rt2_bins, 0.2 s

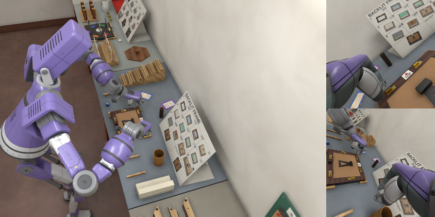R 460 -216 183, 7 7 -100, 70 71 9, 5, tips 15 32 125, 16 61 125, 6 43 74, -10 40 66. L 522 97 61, 26 -6 -96, -94 22 -26, 0, tips 27 -45 80, 17 -51 125, 6 -43 75, -10 -40 66. Base. Camera 218 -1109 1388, 24 64 -73, 95 -31 4

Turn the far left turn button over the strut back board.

0 128 128 128 128 128 128 243 128 128 128 128 128 128 128 128 128 128 128 128 131 131 127 127 122 124 255 127 129 128 129 128 128 128 128 128 128 128 128 128 128 128
